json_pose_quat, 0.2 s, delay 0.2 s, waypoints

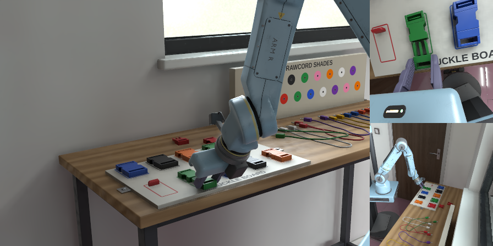R 479 8 825, 58 -21 -79, -34 -94 0, 33. Base. Camera -1 738 1160, 58 -78 -24, -80 -60 -3
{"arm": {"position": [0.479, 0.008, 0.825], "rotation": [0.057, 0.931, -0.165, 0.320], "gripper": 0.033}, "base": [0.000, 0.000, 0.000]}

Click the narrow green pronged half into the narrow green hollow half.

{"arm": {"position": [0.488, 0.004, 0.824], "rotation": [0.056, 0.930, -0.169, 0.322], "gripper": 0.023}}
